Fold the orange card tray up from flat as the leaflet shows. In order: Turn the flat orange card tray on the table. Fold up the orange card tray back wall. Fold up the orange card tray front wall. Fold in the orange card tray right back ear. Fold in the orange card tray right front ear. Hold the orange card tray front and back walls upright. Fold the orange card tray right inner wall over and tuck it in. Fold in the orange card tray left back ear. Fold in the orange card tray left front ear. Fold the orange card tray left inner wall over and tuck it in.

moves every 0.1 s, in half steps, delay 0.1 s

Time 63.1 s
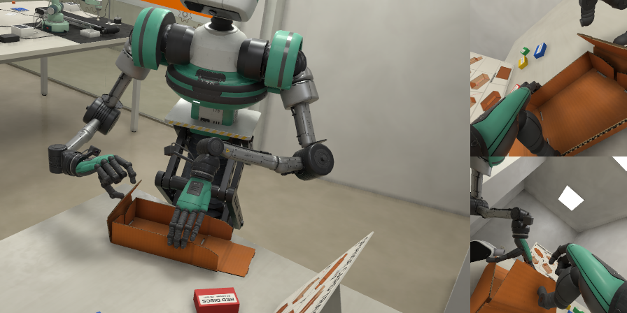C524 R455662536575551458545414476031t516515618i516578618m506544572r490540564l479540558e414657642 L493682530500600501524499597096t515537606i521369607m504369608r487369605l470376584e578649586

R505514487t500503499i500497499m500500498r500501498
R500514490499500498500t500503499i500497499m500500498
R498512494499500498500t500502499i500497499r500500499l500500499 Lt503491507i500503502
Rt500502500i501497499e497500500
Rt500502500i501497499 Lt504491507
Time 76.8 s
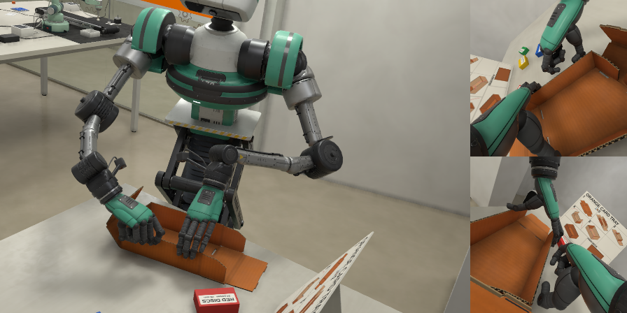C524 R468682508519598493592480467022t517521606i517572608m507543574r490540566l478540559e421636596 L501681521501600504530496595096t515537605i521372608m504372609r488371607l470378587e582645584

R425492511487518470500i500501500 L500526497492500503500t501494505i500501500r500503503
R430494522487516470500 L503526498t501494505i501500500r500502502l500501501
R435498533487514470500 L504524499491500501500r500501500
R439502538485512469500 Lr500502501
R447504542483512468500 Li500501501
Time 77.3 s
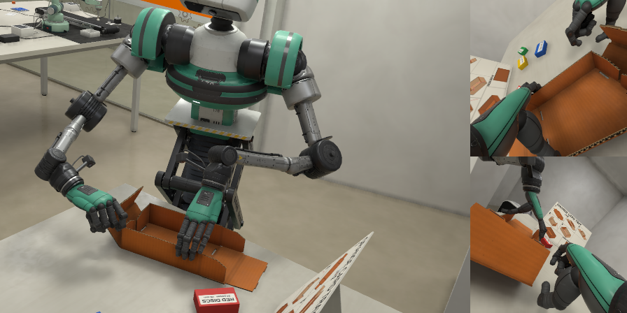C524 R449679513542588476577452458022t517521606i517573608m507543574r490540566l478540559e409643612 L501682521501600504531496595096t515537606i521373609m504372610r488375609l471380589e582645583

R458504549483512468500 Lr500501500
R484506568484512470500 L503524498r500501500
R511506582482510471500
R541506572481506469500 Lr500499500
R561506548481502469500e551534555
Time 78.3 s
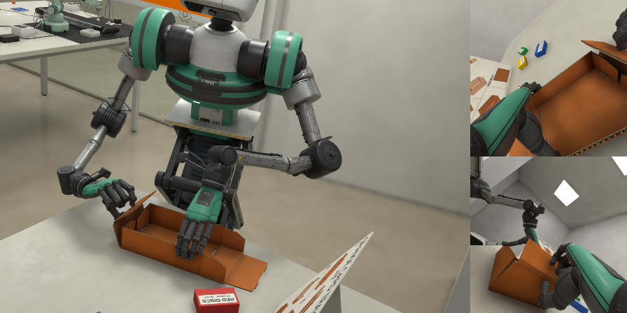C524 R459677533571550450541413471022t517521606i517573608m507543574r490540566l478540559e420660642 L500682521501600504531496595096t514537606i521373609m504372610r488375609l471380589e582645583

R528494488498500497500 Lr500501501
R516498491 Lr500502501
R505500494
Rt500501500
hold
R502498496
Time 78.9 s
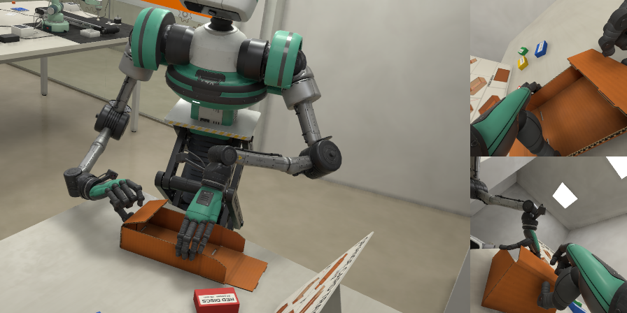C524 R463675532572548449539412473022t517521606i517573608m507543574r490540566l478540559e423661641 L500682521501600504531496595096t514537606i521373609m504372610r487375610l471380589e582645583

R502488496 L503526498
R504478495t500501500 L503528498
R510480493501498502500 L503530498
R513494491505498504500
R515506487510500510500 L503530498
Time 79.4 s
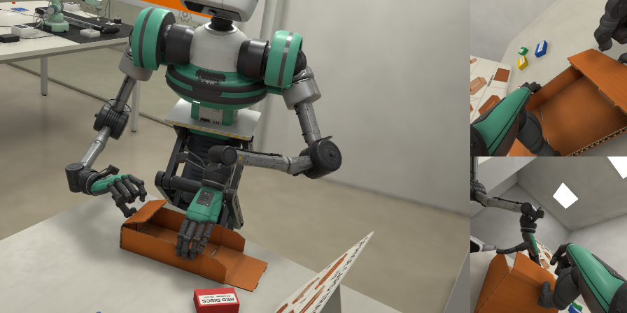C524 R465671531572549450540413472022t516521606i517573608m507543574r490540566l478540559e422660641 L501682521501600504531496595096t514537606i521373609m504372610r487375610l471380589e582645583

R520516486511500516500
R521520485516500523500
R520522486520500528500t501499502
R521524488522500531500t502498503
R521526488523500530500t502497504
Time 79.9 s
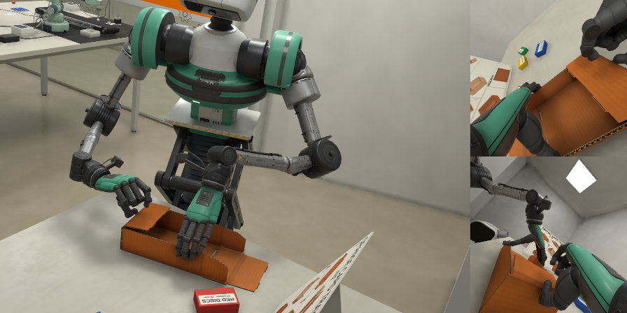C524 R466673530559569458557427461019t515524604i517573608m507543574r490540566l478540559e415657639 L500682521501600504531496595096t513536606i520373609m504372610r487375610l471380589e582645583

R519528489523500530500t502496505e460470467
R519528489522500528500t502495505
R515526490514500517500t502494506
Rt502494506
Rt502494506
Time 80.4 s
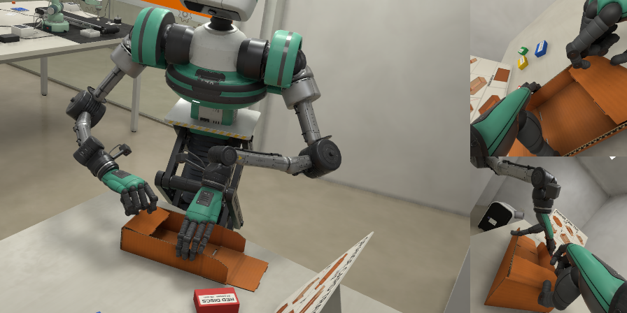C524 R467675529541587471571450451020t517523604i517573608m507543574r490540566l478540559e404649631 L501682521501600504531496595096t513536606i520373609m504372610r487375610l471380589e582645583

Rt501494506
R511526495501502502500t501494506
R510532490509504513500t501493506
R508536487518506522500t501493507
R505538489523510526500
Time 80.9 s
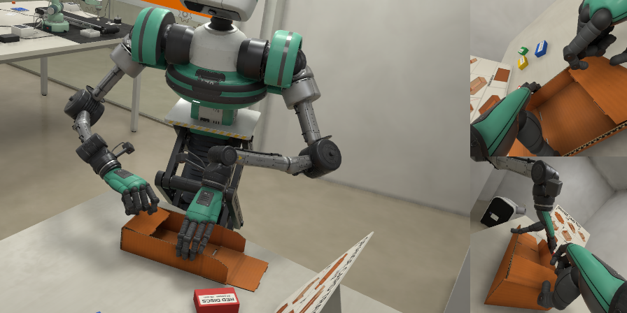C524 R467676528534591474574458447021t518522605i517573608m507543574r490540566l478540559e404648629 L501682521501600504531496595096t513536606i520372609m504372610r487375610l471380589e582645583

R503538493522512524500
R501536494513508515500t499492507
hold
Rt498491506
R500534497502500499500t498491506
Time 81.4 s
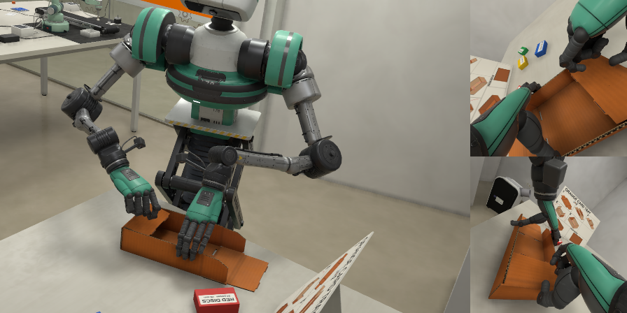C524 R467677528518597484575475438020t518523606i517573608m507543574r490540566l478540559e403645623 L501682521501600504531496595096t514536606i521372609m504372610r487375610l471380589e582645583

hold
Rt498490506
Lt501496504i500501501
Rt498490505 L502522499486500505500t500498501i500501500r500501500
Rt497490505 L502514499477500506500t500500499i500500499r500499500
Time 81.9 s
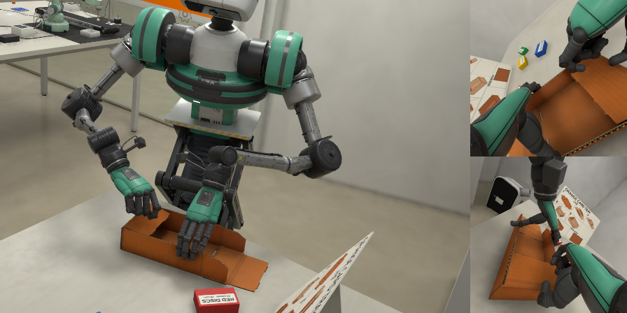C524 R467676528518597484575476438021t517522607i517573608m507543574r490540566l478540559e403645623 L501682521501600503531497595096t514536607i521372609m504372610r487375610l471380589e582645583

L502510499474500508500t500501499i500499499m500499499r500499499l500499499
L503508500479500508500
Rt497490505 L505498504490500502500
L503484508502500499500
Rt497491504 L499472513510510500500
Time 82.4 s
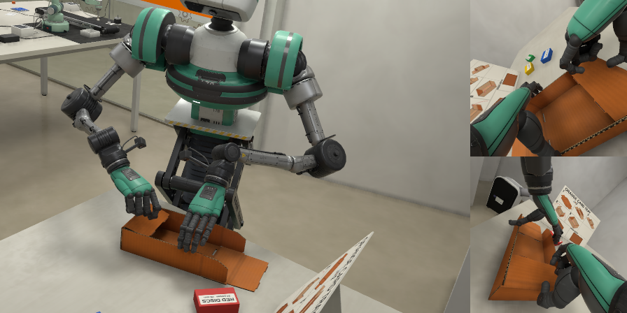C524 R467676528518597484575476438022t517521607i517573608m507543574r490540566l478540559e403645623 L501679522498600493531508595096t514537606i521371608m504371609r487373608l471379588e586645587

Rt496491504 L495470521514524502500m500499500r500498498l499498497
L495482538514532502500t501500500m500499499r500495496l499496496
Rt496491503 L495494552511536502500i500499499l499496496
L493500559510536503500
L486502556510536503500l500499499
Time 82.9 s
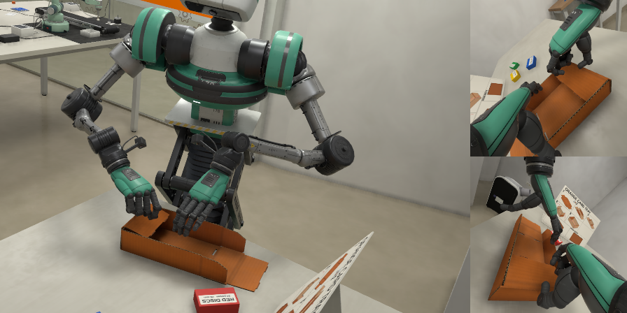C524 R467676528518597484575476438022t517521607i517573608m507543574r490540566l478540559e403645623 L500674533497600504554499584096t515537606i521371607m504370608r487369605l469375584e591642586

Rt496492502 L473510546507538503500
L457520533503536505500
L460534516501526504500
Rt496492501 L471546503500514503500e486510498
L479552498500506500500e487510502
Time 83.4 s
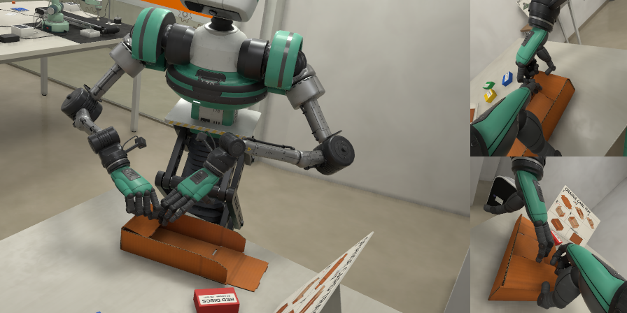C524 R467676528518597484575476438022t517521607i517573608m507543574r490540566l478540559e403645623 L492678543496600508576498564096t515537606i521370607m504370608r487369605l469375583e591642587

Rt497492501 L483550497500502500500
Rt498492500 L484544499
L484538501i501500501
Rt499492500 L488526501
Li502501501
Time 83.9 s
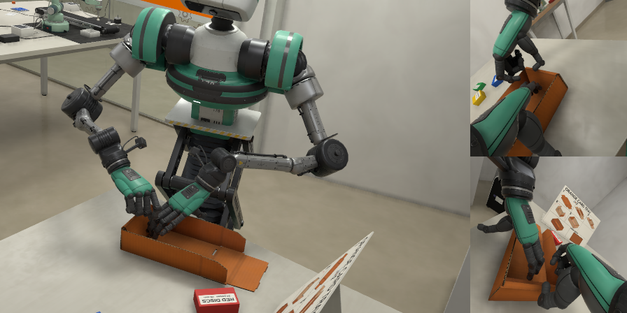C524 R467677528518597484575476438022t516521606i517573608m507543574r490540566l478540559e403645623 L488689544495600507578499563096t515537606i520369606m504370608r487369605l469375583e587645588

R496534498t500492500 Li502501501
Rt501491500
Li502501501
Rt502492501
R496532501498498494500 L498504497
R497528502492496486500t502492500 L495506496
R497522502486494480500 L492508496
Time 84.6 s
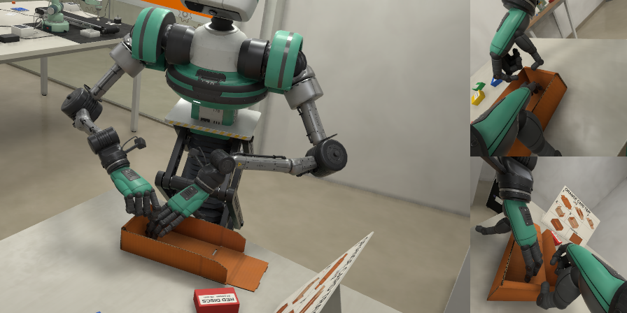C524 R467676527519597483575475438023t518520606i517573608m507543574r490540566l478540559e403645623 L487690544495600507577499563096t515537606i521370607m504370608r487369605l469375583e587646589

R498518504484494477500t502492500 L490506497
R500516503483494475500 L492502496
R500514503483494475500 L492500496
R500510503482494474500 L490498497i501499499
R497508502480494472500 L488494496
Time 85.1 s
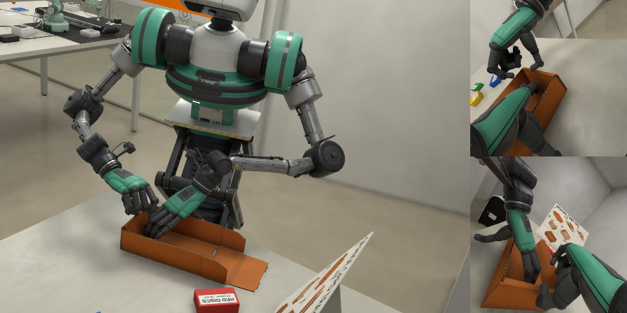C524 R467675527538588472571453448024t519519606i517573608m507543574r490540566l478540559e403647630 L486691544496600507577499563096t515537606i521372608m504370608r487369605l469375583e585646588

R495506503480496468500 L486490498i501498498
R495504503480496468500t501494500 L488488496i501497498
R495504503478496469500 L486490498
R492506503478498469500 L486494500i502496498
R492508503481500469500 L485496503
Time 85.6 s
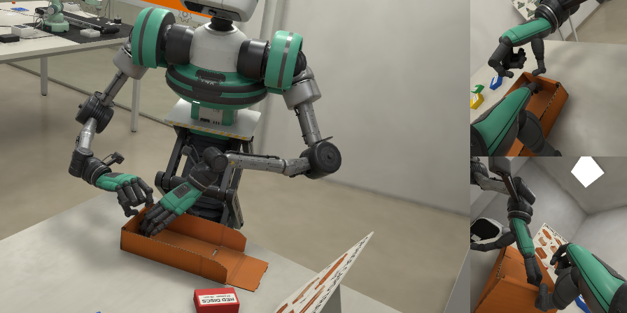C524 R467672528560569459557427462027t520516607i517573608m507543574r490540566l478540559e411655636 L483688543496600508577499563096t515537606i521372608m504370608r487369605l469375583e582647586

R495510503483500473500 L485498503i503496497
R497512502486500480500 L483502504
R502514499492500489500 L482504505i505494496
R506516498 L485506506i506492495
R509516499499500496500
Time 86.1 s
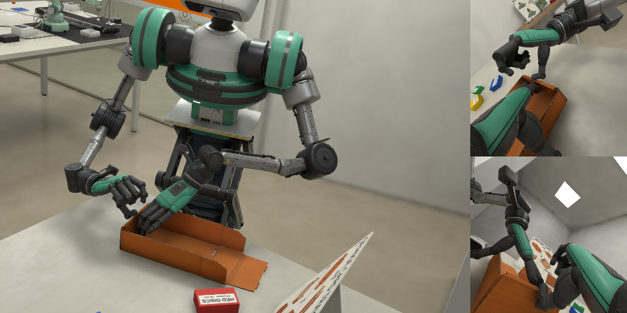C524 R465670529572550451542413473027t520516607i517573608m507543574r490540566l478540559e420659638 L480688543495600507576499565096t515537606i516374609m504370608r487369605l469375583e580648586

R508516497 Li511491494
L490504502i512490494
Li513490493
R509514496502500503500 L491504501i514489493
R513508494509498513500 L494504502i515489492m501500500
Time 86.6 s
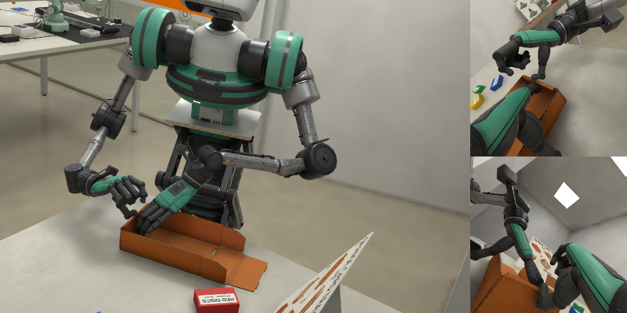C524 R465671529572550452542413473026t519517607i517573608m507543574r490540566l478540559e420659638 L479688544494600507576500565096t515537606i515374608m503370608r487369605l469375583e580648587

R515504490516498523500 L496504501i514488492
R518508490518500526500 L496504501i514489493
R520514491518500526500e460476482 L498502501i515491494
R523520491518500526500 L500502503i515492494
R520526491520502525500 L500502503
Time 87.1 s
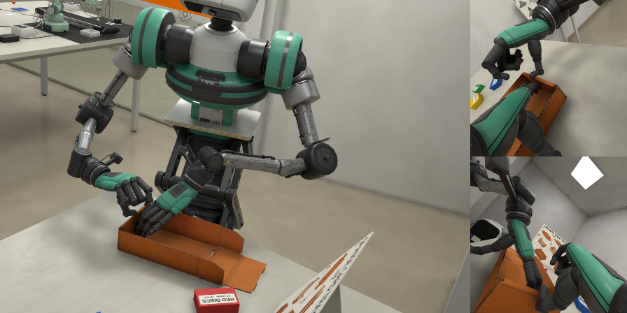C524 R467671527557573462561431461029t518514607i517573608m507543574r490540566l478540559e410654634 L480689543495600507576499565096t515537606i520368606m504370608r487369605l469375583e580648587

R515532494519506523500t502498499 L498502504i514495495
R511534495518508522500 L499502506i513496496
R509536496518508522500 L499502508i512497497
R508540497518508522500 L499502508i511499498
R508542497518508522500 L499502508i510500499
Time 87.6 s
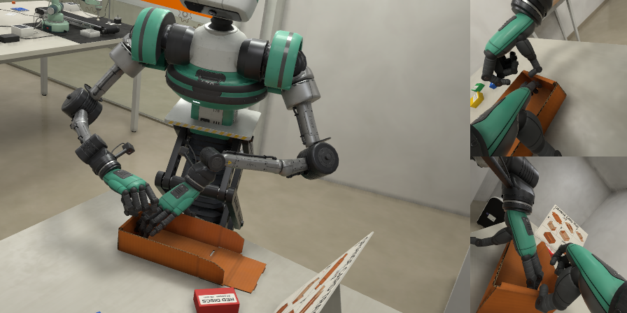C524 R468674525535590473572456446027t519516607i517573608m507543574r490540566l478540559e402646627 L482689544496600507576498565096t515537606i523365604m504370608r487369605l469375583e581648587

R506544498519508521500 L497502507i510501500
R506544498518508519500 Li509502501
R504546499518506519500 Li508502502
R503546500518504519500 Li507503502
R501544502515504514500 Li506502502
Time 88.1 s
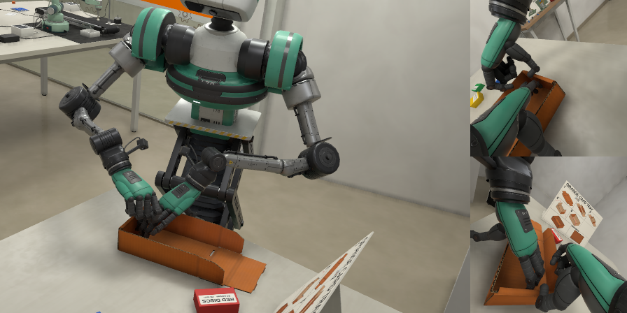C524 R468677525513598488575482436027t518516607i517573608m507543574r490540566l478540559e403642619 L482689544495600507576499565096t515537606i524367605m504370608r487369605l469375583e582648587

L497502502i505502502
R499536506502502499500 Li504502502
R499536506
Li503501501
R498530504500498497500 L502498499
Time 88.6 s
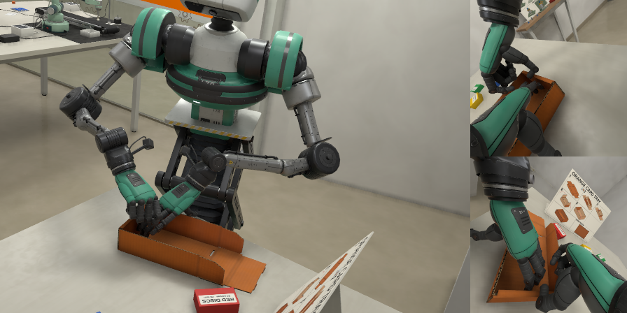C524 R468678525507600493574490434027t518516607i517573608m507543574r490540566l478540559e404641615 L482689544495600507577499564096t515537606i524370607m504370608r487369605l469375583e582648587

R498510504500492497500 L513476494i502500500
R497488502500488497500 L527450483i501500500
R497468500499486498500 L543432477498502501500i496500499
R500460500t497499500i500499499 L554424477495504503500i495500499
R503474500503518500500t496509499i501493498m500500498r500500498l501500499 L561428469491508509500
